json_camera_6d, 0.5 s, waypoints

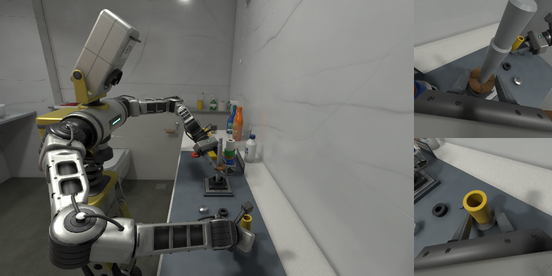R 121 307 645, 45 38 81, 80 24 -56, 49. L 51 111 858, 55 79 -27, -67 23 -70, 55. Base. Camera 539, 4 -94 -35
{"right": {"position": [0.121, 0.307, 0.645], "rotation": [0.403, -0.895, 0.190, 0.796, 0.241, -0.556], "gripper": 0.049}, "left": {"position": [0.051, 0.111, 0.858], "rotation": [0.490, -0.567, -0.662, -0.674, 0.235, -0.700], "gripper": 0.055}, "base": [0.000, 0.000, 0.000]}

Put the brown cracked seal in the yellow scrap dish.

{"right": {"position": [0.120, 0.308, 0.646], "rotation": [0.403, -0.895, 0.193, 0.796, 0.238, -0.556], "gripper": 0.038}, "left": {"position": [0.057, -0.044, 0.809], "rotation": [0.483, -0.578, -0.657, -0.670, 0.238, -0.703], "gripper": 0.045}, "base": [0.000, 0.000, 0.000]}
